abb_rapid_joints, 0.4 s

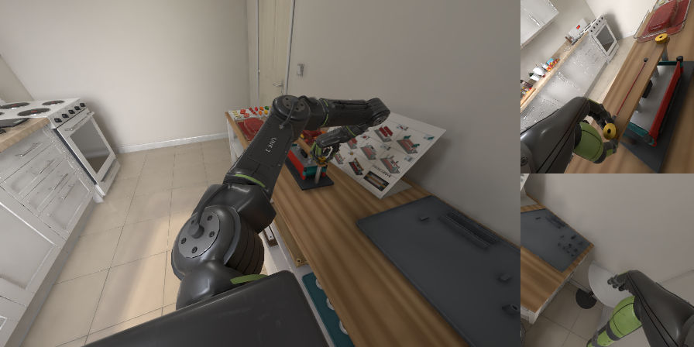R joints 156 72 -91 122 -68 107 -126, 281 -286 365, 0 0 -100, 100 0 0, 96, tips 15 -12 123, 21 106 124, 4 106 125, -12 107 122, -28 104 102. L joints 113 50 -125 56 88 -115 141, 463 542 134, 0 2 -100, 80 -59 -1, 23, tips 15 -27 124, 24 -66 125, 6 -64 125, -10 -40 64, -21 -39 58. Torso joints 393. Base. Head 71 37. Camera 50 83 496, 26 75 -61, 94 -33 0
T_ROB_R: MoveAbsJ [155.5,71.9,-90.7,122.4,-67.7,107.2,-126.1], vmax, fine, tool0;
T_ROB_R: g_MoveTo 96.0;
T_ROB_R: Set_thumb [15.0,-12.1,123.0];
T_ROB_R: Set_index [21.1,105.7,124.2];
T_ROB_R: Set_middle [4.0,106.4,125.3];
T_ROB_R: Set_ring [-12.5,106.8,121.6];
T_ROB_R: Set_little [-28.1,104.4,102.2];
T_ROB_L: MoveAbsJ [113.3,49.6,-125.1,56.1,88.2,-114.8,140.5], vmax, fine, tool0;
T_ROB_L: g_MoveTo 22.7;
T_ROB_L: Set_thumb [15.4,-27.2,123.9];
T_ROB_L: Set_index [24.1,-66.2,125.1];
T_ROB_L: Set_middle [6.0,-63.6,125.0];
T_ROB_L: Set_ring [-9.7,-40.2,63.8];
T_ROB_L: Set_little [-20.9,-38.8,57.7];
Set_torso [393.4];
Set_base [0.0,0.0,0.0];
Set_head [70.9,37.2];

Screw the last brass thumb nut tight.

T_ROB_R: MoveAbsJ [155.5,72.0,-90.7,122.7,-67.7,107.2,-126.1], vmax, fine, tool0;
T_ROB_R: Set_thumb [14.9,-12.0,123.1];
T_ROB_R: Set_index [21.1,105.6,124.3];
T_ROB_R: Set_middle [3.9,106.3,125.3];
T_ROB_R: Set_ring [-12.6,106.7,121.6];
T_ROB_R: Set_little [-28.2,104.3,102.2];
T_ROB_L: MoveAbsJ [121.3,58.3,-127.6,76.2,76.9,-105.8,123.0], vmax, fine, tool0;
T_ROB_L: g_MoveTo 7.7;
T_ROB_L: Set_thumb [15.8,-39.3,120.8];
T_ROB_L: Set_index [23.1,-58.3,123.1];
T_ROB_L: Set_middle [6.0,-57.5,123.0];
T_ROB_L: Set_ring [-9.7,-40.1,59.2];
T_ROB_L: Set_little [-19.9,-38.8,54.7];
Set_torso [394.4];
